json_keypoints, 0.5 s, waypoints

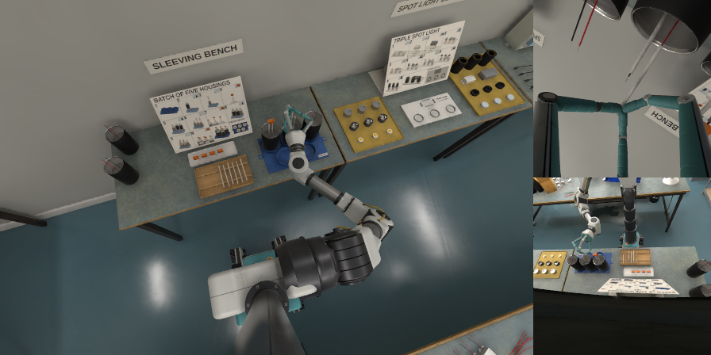R 670 -292 271, 98 -19 4, 19 98 0, 1, tips 0 -7 166, 5 4 167, -5 4 168. Base. Camera 34 -22 1158, 35 -8 -93, -24 -97 0
{"arm": {"points": [552.6, -270.0, 266.4, 668.5, -302.4, 271.3, 672.3, -282.2, 271.3], "thumb": [0.0, -6.6, 166.5], "index": [5.4, 4.3, 167.4], "middle": [-4.9, 4.4, 167.8]}, "base": [0.0, 0.0, 0.000]}

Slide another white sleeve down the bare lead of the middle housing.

{"arm": {"points": [552.4, -269.7, 221.3, 668.1, -302.9, 226.0, 672.3, -280.5, 226.0], "thumb": [0.0, -9.7, 166.5], "index": [8.3, 4.3, 166.4], "middle": [-7.9, 4.3, 166.8]}, "base": [0.0, -0.1, 0.000]}
